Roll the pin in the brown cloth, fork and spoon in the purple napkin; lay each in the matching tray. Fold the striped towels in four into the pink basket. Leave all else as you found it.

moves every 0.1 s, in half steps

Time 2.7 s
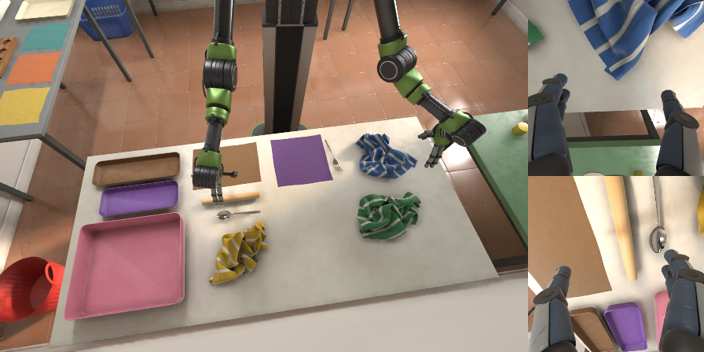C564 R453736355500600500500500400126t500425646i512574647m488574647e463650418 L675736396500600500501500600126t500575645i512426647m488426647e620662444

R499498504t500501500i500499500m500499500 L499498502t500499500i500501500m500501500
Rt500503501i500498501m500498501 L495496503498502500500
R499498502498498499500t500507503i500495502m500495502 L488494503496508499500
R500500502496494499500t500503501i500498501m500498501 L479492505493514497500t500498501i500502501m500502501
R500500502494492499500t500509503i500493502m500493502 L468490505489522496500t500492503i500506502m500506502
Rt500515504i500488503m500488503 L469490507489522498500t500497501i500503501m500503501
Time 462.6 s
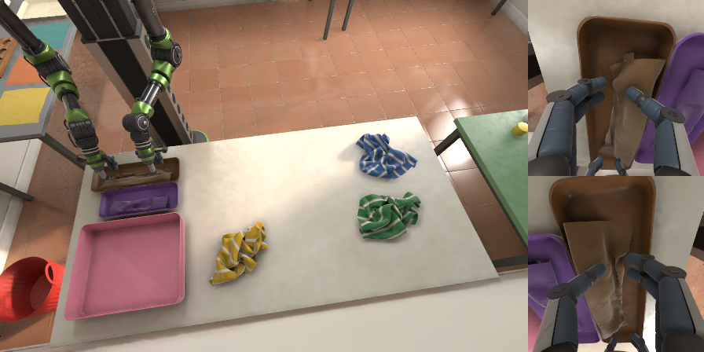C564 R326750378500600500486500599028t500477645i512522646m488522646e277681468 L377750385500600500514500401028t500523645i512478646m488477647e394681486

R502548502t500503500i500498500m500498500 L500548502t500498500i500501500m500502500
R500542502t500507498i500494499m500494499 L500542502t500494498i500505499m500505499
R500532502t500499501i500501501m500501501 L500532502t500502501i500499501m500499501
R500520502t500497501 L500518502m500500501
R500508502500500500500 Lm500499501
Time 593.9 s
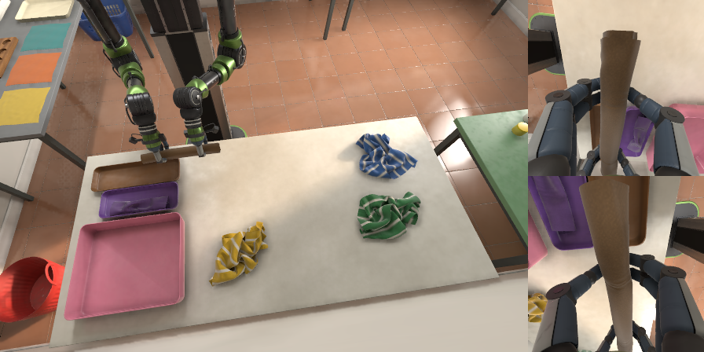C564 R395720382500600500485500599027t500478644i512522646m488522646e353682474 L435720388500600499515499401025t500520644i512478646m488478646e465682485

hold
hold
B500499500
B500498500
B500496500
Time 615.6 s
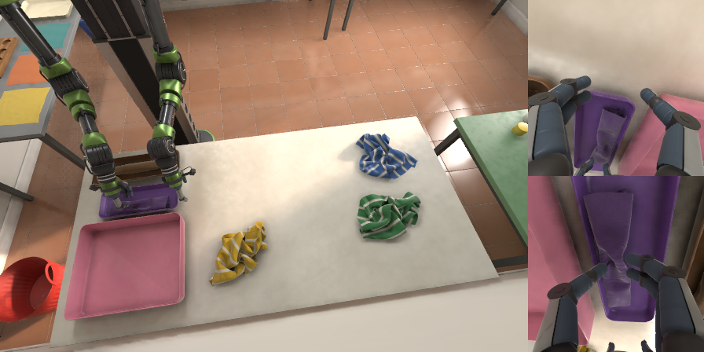C564 R353746343502600490486510598025t500479644i512522646m488522646e307679440 L412745354501600499528499404069t500544645i512458646m488457647e404680457

hold
hold
R498498500 L498498502
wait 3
R502504502t500501500i500499500m500499500
R504510500
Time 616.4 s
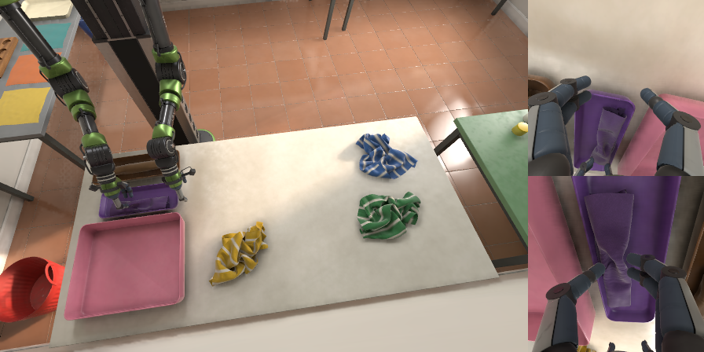C564 R353747343502600490486510598030t500476645i512523647m488523647e307679440 L412745354501600499528499404069t500544645i512458646m488457647e404680457

R508520497502500502500t500504499i500496499m500496499
R510528497t500501500i500499500m500499500
R510534497
R506536500502500500500
R502538500
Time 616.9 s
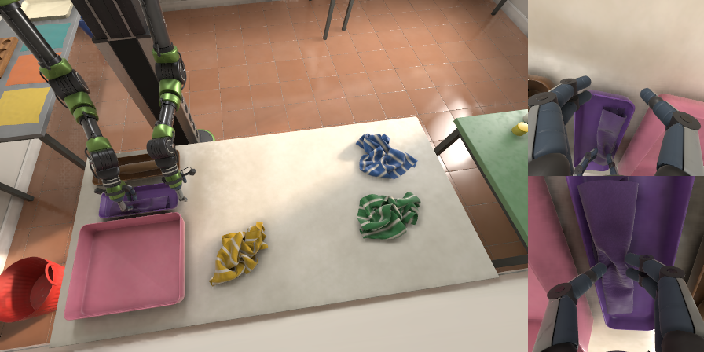C564 R355752342501600491486509599026t500478645i512521647m488521647e309678437 L412745354501600499528499404069t500544645i512458646m488457647e404680457

R498536502
R498530500
R498522502
R498514502
hold
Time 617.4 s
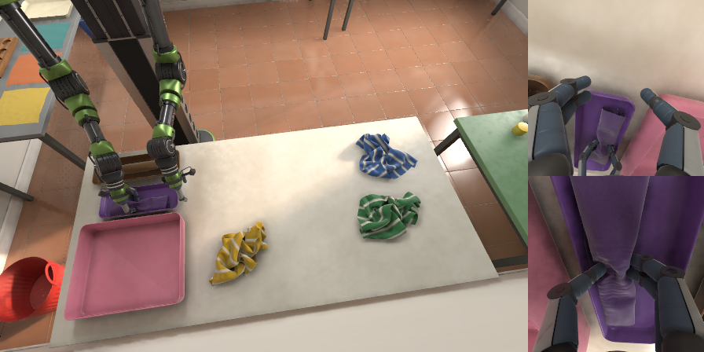C564 R355759342501600492486508599027t500477645i512521647m488521647e310677435 L412745354501600499528499404069t500544645i512458646m488457647e404680457

hold
L498498500
hold
hold
hold
Rt500502499i500498499m500498499
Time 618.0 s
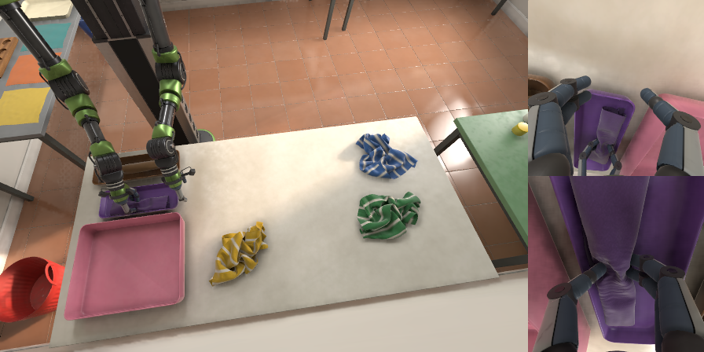C564 R355759342501600492486508599027t500478645i512521647m488521647e310677434 L411745354501600499528499404069t500544645i512458646m488457647e404680457

Rt500506498i500495498m500495498
Rt500511496i500491497m500491497
R500500502502500500500t500516494i500488496m500488496
Ri500489497m500490497
R500498502504500502500t500509497i500492498m500492498
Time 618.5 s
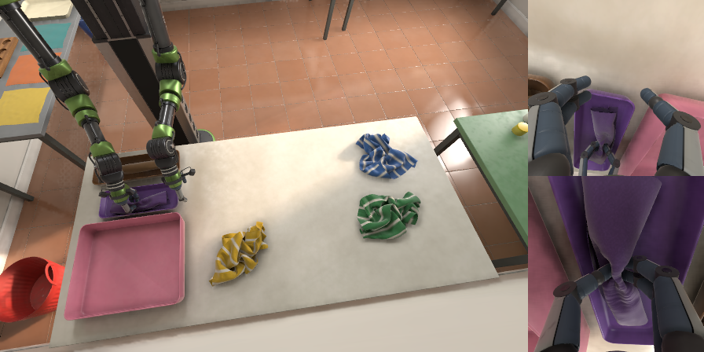C564 R355759342501600493486507599002t500491640i512510643m488511643e310677434 L411745354501600499528499404069t500544645i512458646m488457647e404680457

Rt500506499i500494499m500493499
R500498500504500500500t500506499i500494499
R500500500504500500500t500507498m500493498
Rt500508497i500493497m500492497
R500500502504500502500i500492497m500491497
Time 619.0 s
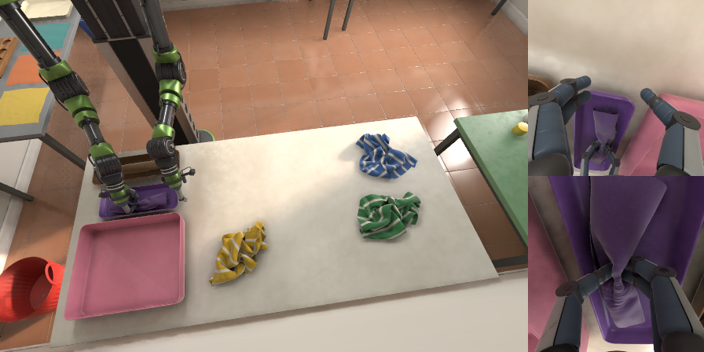C564 R355759342500600496486504599001t500492641i512510644m488511645e311676433 L411745354501600499528499404069t500544645i512458646m488457647e404680457

hold
hold
R500500502502500500500t500508497
hold
Rt500508497i500492497m500491497
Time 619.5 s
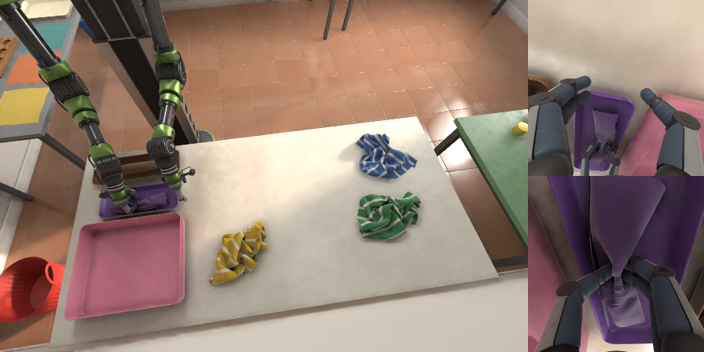C564 R355759342500600498486502599000t500492642i512509644m488510645e311676432 L411745354501600499528499404069t500544645i512458646m488457647e404680457

hold
hold
Rt500509496i500492497m500490496
hold
hold
